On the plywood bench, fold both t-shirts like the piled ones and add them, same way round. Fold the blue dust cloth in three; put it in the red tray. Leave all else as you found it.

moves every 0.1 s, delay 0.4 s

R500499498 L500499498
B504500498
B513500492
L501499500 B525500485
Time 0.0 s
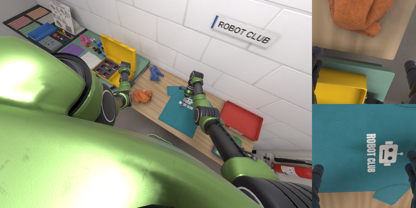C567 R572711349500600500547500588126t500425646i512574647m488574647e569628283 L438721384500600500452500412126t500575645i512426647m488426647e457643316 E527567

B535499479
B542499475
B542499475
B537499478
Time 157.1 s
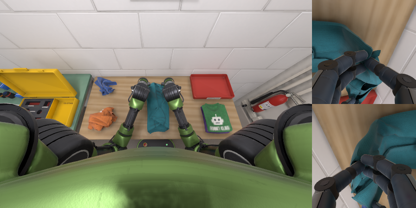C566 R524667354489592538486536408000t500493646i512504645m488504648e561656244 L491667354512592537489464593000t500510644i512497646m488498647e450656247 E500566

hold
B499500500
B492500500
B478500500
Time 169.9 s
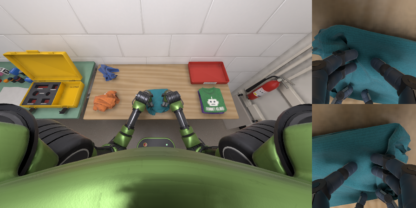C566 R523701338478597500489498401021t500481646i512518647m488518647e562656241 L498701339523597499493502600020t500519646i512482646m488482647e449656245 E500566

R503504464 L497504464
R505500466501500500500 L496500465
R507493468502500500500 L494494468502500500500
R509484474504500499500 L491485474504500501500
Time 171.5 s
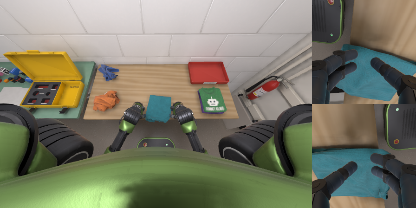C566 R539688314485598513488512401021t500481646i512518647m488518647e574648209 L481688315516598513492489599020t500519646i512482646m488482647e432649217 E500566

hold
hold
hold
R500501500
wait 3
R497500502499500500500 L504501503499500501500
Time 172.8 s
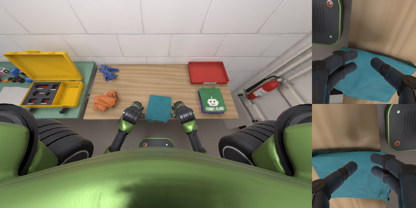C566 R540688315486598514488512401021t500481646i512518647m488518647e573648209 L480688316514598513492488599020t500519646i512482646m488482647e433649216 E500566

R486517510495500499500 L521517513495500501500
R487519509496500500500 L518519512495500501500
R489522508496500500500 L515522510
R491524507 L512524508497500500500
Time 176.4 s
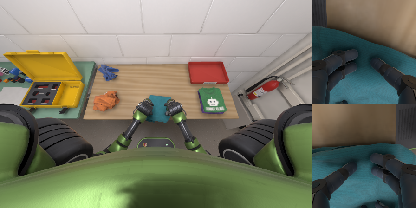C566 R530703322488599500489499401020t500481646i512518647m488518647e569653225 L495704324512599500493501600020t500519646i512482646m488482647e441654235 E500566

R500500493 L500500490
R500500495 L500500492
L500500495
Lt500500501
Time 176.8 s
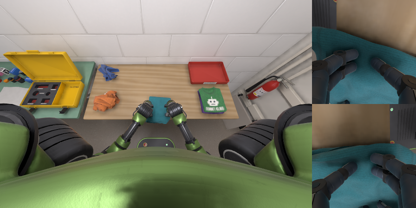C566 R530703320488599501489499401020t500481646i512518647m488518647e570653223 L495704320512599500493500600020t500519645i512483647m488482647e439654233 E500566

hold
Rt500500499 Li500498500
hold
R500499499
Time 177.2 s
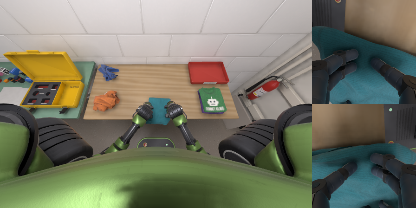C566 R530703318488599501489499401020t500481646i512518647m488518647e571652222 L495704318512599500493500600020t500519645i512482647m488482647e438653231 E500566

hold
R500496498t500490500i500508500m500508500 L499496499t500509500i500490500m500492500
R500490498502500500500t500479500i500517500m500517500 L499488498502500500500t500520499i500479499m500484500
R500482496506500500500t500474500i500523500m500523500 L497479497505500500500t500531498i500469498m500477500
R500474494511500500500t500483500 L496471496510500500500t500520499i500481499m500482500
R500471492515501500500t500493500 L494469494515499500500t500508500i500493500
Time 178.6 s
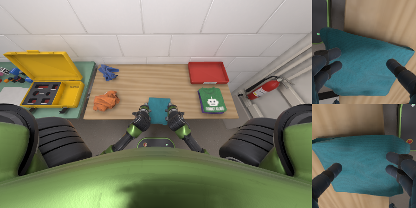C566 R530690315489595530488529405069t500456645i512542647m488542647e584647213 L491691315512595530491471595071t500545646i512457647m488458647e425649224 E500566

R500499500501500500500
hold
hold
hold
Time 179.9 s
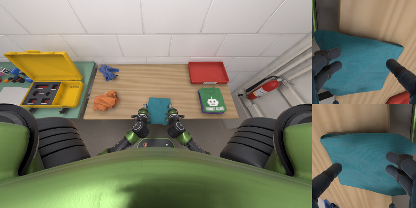C566 R529689314489590542488541410069t500456645i512542647m488542647e592643212 L490690315513590542490459591070t500544646i512457647m488458647e417646222 E500566

B451500499
B461500500
B478500500
hold
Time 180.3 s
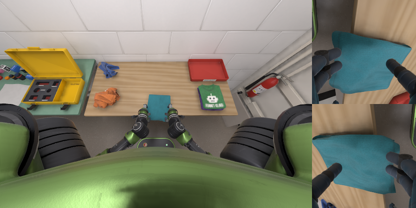C566 R529690312489590542488540409069t500456645i512542647m488542647e593643209 L490690313513590541490460591070t500544646i512457647m488458647e417646219 E500566

hold
hold
hold
hold
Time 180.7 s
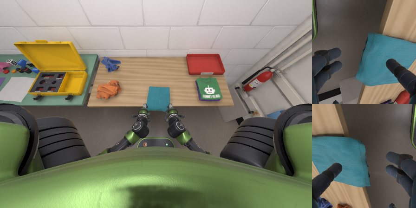C566 R529689316489590543488542410069t500456645i512542647m488542647e592644215 L490689316513590542491459591070t500544646i512457647m488458647e418646225 E500566

hold
hold
hold
hold
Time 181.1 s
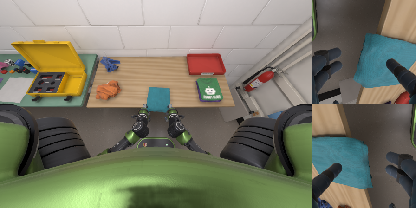C566 R529690313489590542487541409069t500456645i512542647m488542647e592643210 L490690314513590541490460591070t500544646i512457647m488458647e417646221 E500566

hold
hold
hold
R500503498503500500500t500496501i500504500m500505500 L500502498503500500500t500504500i500496500m500495500
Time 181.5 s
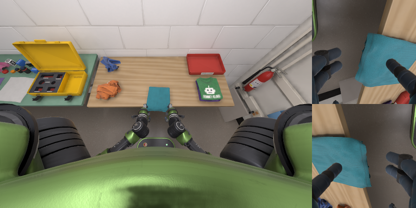C566 R529689314489590542488541410069t500456645i512542647m488542647e592644212 L490690315513590542490459591070t500544646i512457647m488458647e417646222 E500566

R500506497507501499500t500492501i500508500m500508500 L500506497507499501500t500507500i500493500m500492500
R500510495512501499500t500493500 L500510495512499501500
R500513494516501499500 L500513494516499502500
R500514494518501499500 L500514494518499501500
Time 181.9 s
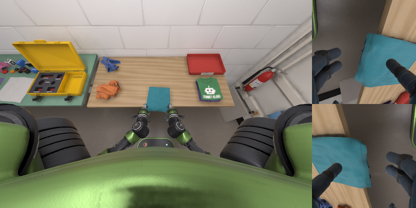C566 R529689314489590542487541410069t500456645i512542647m488542647e592643212 L490690315513590542490459591070t500544646i512457647m488457647e417646222 E500566

R500515495519500499500 L501514494519499501500
R500515496520500499500 L500515495520499501500
R500516497520501499500 L501515496520500502500
R499515497520501499500 L500515497520500502500
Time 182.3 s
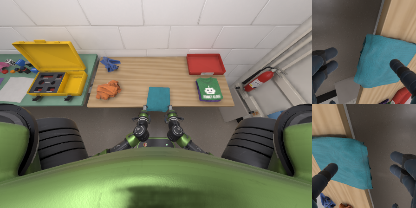C566 R529693312491584554487553416084t500448646i512550647m488550647e600642216 L490693313511584553490447584084t500551646i512450647m488450647e411645226 E500566

R499515498519501499500 L501515497519499501500
R499516498519501499500 L501516498519499501500
R499516499519501499500 L501516499519499501500
R499516500520501499500 L501517500520499501500
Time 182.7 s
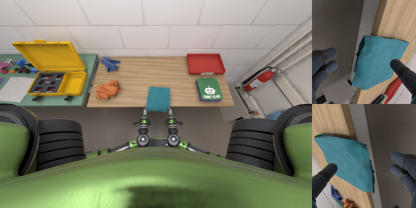C566 R530697312492572569488568428085t500448645i512550647m488550647e604642223 L490697312510572569490432572084t500551646i512450647m488450647e409645233 E500566

R499516500520501499500 L501517500520499501500
R499517501519501499500 L501517501519499501500
R498517502519501499500 L502516502519499501500
R498517504519501499500 L502517503519499501500
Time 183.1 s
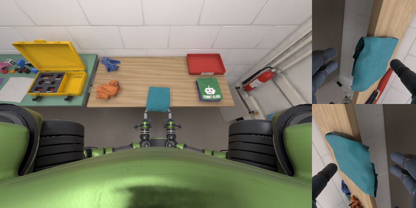C566 R529702311494555583488582445085t500448645i512550647m488550647e602645231 L490702312508555583490417556084t500551646i512450647m488450647e412647239 E500566

R498517504519501499500 L502516504519500501500
R498514504516500499500 L502514504515500501500
R498511503512500499500 L501510503512500501500
L501506502
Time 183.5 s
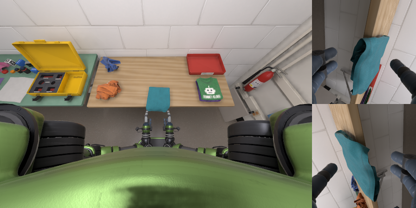C566 R529707312496532595489594467085t500448645i512550647m488550647e591650237 L491707313507532594490406533084t500551646i512450647m488450647e424652243 E500566

R499503500
hold
hold
hold
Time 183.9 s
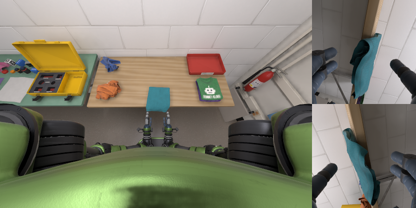C566 R528712314496515599490598485085t500448645i512550647m488550647e579654239 L491711314507515599491402516084t500551646i512450647m488450647e436655244 E500566

R500500503t500504500i500497500m500497500 L500501503t500496500i500504500m500504500
R499501508t500505500i500496500m500496500 L500502507t500497500i500502500m500502500
R499502513i500496500 L501502512t500492500i500506500m500506500
R498503517t500504500 L501503516t500498500i500502500m500501500
R498502519t500501500 L501503518t500492500i500507500m500506500
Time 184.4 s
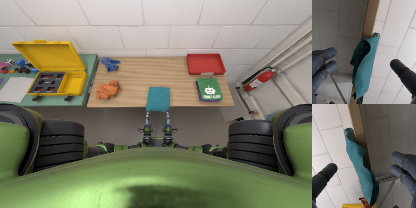C566 R528712314497514599490599486085t500448645i512550647m488550647e579654239 L491712314507514599491401514084t500551646i512450647m488450647e436655244 E500566

R499502520t500506500i500496500m500496500 L501502520500499500500t500501500i500501500m500501500
R499501520t500499500i500499500m500499500 L501501520t500502500i500499500
R499501520t500499500 L501501520
R499500520 L501500520m500499500
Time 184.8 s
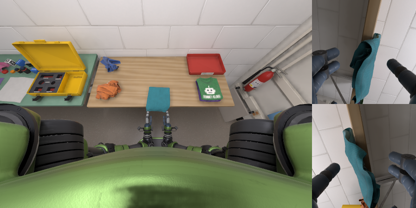C566 R528713318497514599490599486076t500454645i512546647m488546647e575654238 L492713319507514599491401514074t500545646i512454647m488454647e439655244 E500566

R500500520 L500500520
R499499521 L500500520
R499499520 L500500520
R500500517 L500499517
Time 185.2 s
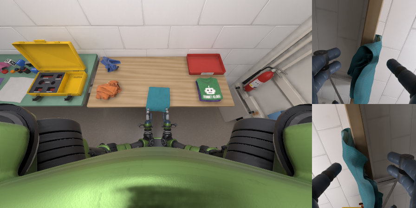C566 R528713324497514599490598486073t500454645i512545647m488545647e572655238 L492713324506514599491401514073t500546646i512455647m488456647e442655244 E500566

R500500512 L500500512
R500500507 L500499507
hold
hold
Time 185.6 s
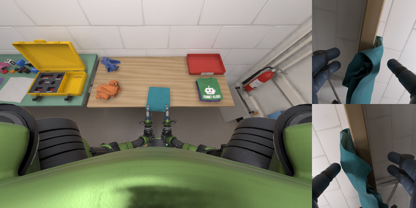C566 R528713331497514599490599486074t500454645i512545647m488545647e568655238 L492713331506514599491401514074t500546646i512455647m488455647e446656245 E500566

hold
R500499499t500504500i500496500m500496500 L500499499500501500500t500496500i500504500m500504500
R500498498t500505500i500495500 L501498498t500495500i500505500m500505500
R500498496501501500500t500505500m500496500 L501498496i500505500m500505500
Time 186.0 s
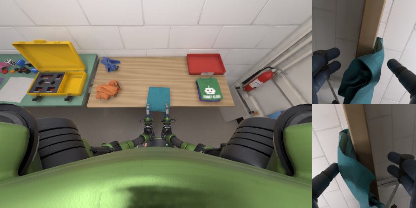C566 R528713334497514599490598486074t500454645i512545647m488545647e566655239 L492713335506514599491401515074t500546646i512455647m488455647e447656245 E500566

R500498495t500505500i500495500m500495500 L500498495t500495500i500505500m500505500
R500498494t500505500i500495500m500495500 L500498494t500495500i500505500m500505500
R500497494t500505500i500495500m500495500 L500498494t500495500i500505500m500505500
R500497493t500505500i500495500m500495500 L500498494t500495500i500505500m500505500
R500497494t500505500i500495500m500495500 L500498494t500495500i500505500m500505500
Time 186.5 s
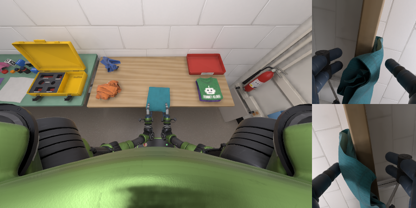C566 R528713334497514599490599486066t500458645i512541647m488542647e567655239 L493713334506514599491402515066t500542646i512459647m488459647e447656245 E500566

R500498494t500505500i500495500m500494500 L500498493t500495500i500505500m500505500
R500498494t500505500i500494500m500494500 L500497494t500495500i500505500m500505500
R500498495t500505500i500494500m500494500 L500497495t500495500i500505500m500505500
R500498497t500505500i500494500m500494500 Lt500495500i500505500m500505500
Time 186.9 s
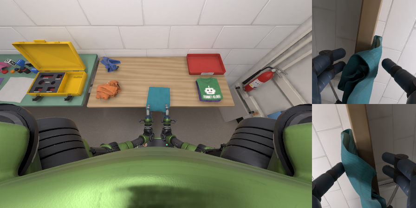C566 R528712332497513599490599487055t500464646i512536647m488536647e568655239 L493712333507514599491402515055t500537646i512464647m488465647e445656244 E500566

R500498498t500505500i500494500m500494500 L500498499t500494500i500505500m500505500
R500498499t500505500i500494500m500494500 L500498499t500494500i500505500m500505500
R500498499t500505500i500494500m500494500 Lt500494500i500505500m500505500
R500498500t500505500i500494500m500494500 L500498499t500494500i500505500m500505500
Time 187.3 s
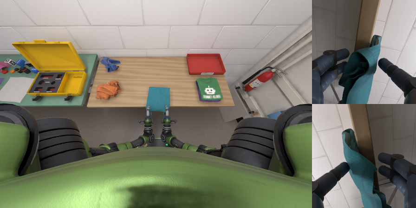C566 R528712330497513599490599487043t500469646i512529647m488530647e569655238 L493712331507514599491402515044t500531646i512470647m488470647e444655243 E500566

R499497500t500505500i500494500m500494500 L500498499t500494500i500505500m500505500
Rt500505500i500494500m500494500 L500497499t500494500i500505500m500505500
R500497499t500505500i500494500m500494500 Lt500494500i500505500m500505500
R500498499t500505500i500494500m500494500 L500497500t500494500i500505500m500506500
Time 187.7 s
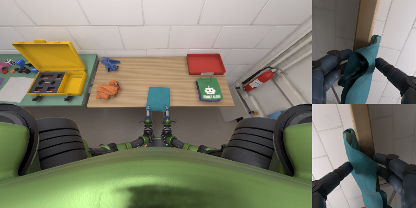C566 R528711330497513599490599487030t500475646i512522647m488523647e570655237 L493711331507514599491402515031t500524646i512475647m488476647e443655243 E500566

R500498499t500505500i500494500m500494500 Lt500494500i500505500m500506500
R500498499t500506500i500494500m500493500 L500497500t500494500i500505500m500506500
R500497499t500506499i500494499m500493499 Lt500494500i500505500m500506500
Rt500506499i500494499m500493499 L500498499t500494500i500505500m500506500
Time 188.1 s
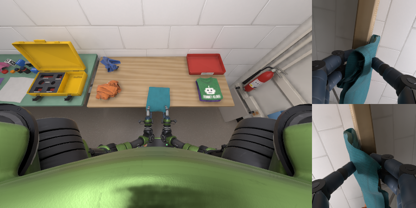C566 R528711330497513599490599487018t500481646i512515647m488516647e570655237 L493711331507514599491402515018t500517646i512481647m488482647e442655243 E500566

R500497499t500506500i500494500m500493500 L500498499t500493499i500505500m500507499
Ri500495500 L500497499t500496499i500506500m500507499
R500498500t500501500i500494500m500493499 Lt500497498i500507499m500508499
R500498500t500507497i500494498m500493497 Li500507499m500503499
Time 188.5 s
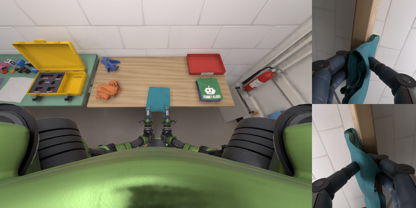C566 R528710330497513599490599487005t500487646i512509647m488509647e571655237 L493710331507514599491402515007t500511646i512487647m488487647e442655242 E500566

Rt500515493i500489495m500488494 L499499499i500508499
Rt500521490i500486492m500484492 Li500507499
Rt500522489i500485492m500483491 Lm500504498
L500499500t500489495i500507496m500509496
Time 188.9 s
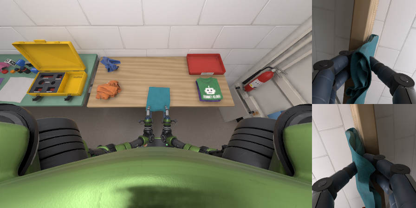C566 R528709330497513599490599487001t500487647i512506648m488506649e571655236 L493709331507514599491402515004t500511648i512490648m488490648e441655242 E500566

Rt500521490 Lt500482492i500512494m500514495
Lt500478489i500515492m500517493
Lm500516493
hold
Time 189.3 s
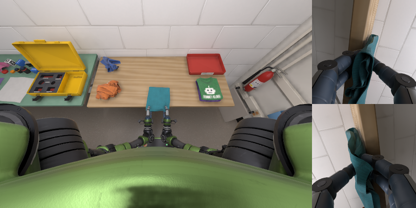C566 R528709330497513599490599487000t500488646i512504647m488505648e571655236 L492709330507514599491402515003t500512647i512493648m488490648e441655242 E500566

hold
R500495499499499500500 L500495499
R500489500498499500500 L500489500499500500500
R500482501496499500500 L500482501497500500500
R500476502495500500500 L500477502495500500500
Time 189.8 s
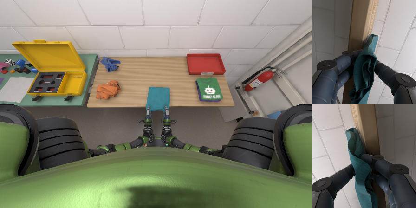C566 R528709330497513599490599487000t500489646i512504647m488505648e571655236 L493709331507514599491402515002t500512647i512494647m488492647e441655242 E500566

R500473504493500500500 L500474504494500500500
R500472507492499500500m500483492 L500473507492500500500
R500473510490499500500 L499473510491500500500
R500475512490499500500 L499475512490500500500
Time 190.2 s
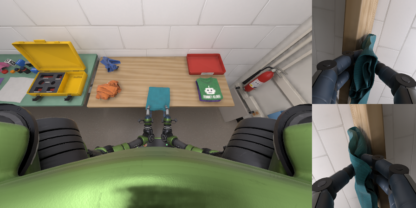C566 R528705331497517598490598483000t500489646i512504647m488505648e576654232 L493704331506517598491402518002t500512647i512494647m488492647e437654239 E500566

R500480511491500500500 L500479511491501500500
R500484509493500500500 L500484509493501500500
L500490505495501500500
R500495503
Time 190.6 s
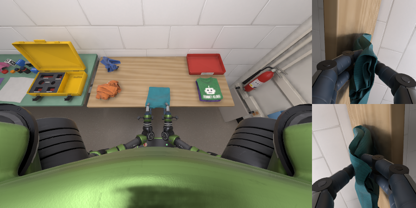C566 R528697333496526596490596473000t500489646i512504647m488505648e580652227 L493697334506526596491404526001t500512647i512494647m488492647e432653235 E500566

hold
hold
L500500500
hold
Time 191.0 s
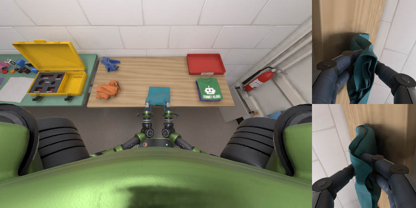C566 R528692336496534594490594466000t500489646i512504647m488505648e582651223 L493692337507534594492406534001t500511647i512494647m488492647e429652231 E500566

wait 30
R499493502497499500500 L500493503498500500500
R499486507493499500500 L500487507494500499500
R500478512489500500500 L499478513490500499500
R501472516486500501500 L499472517486500499500
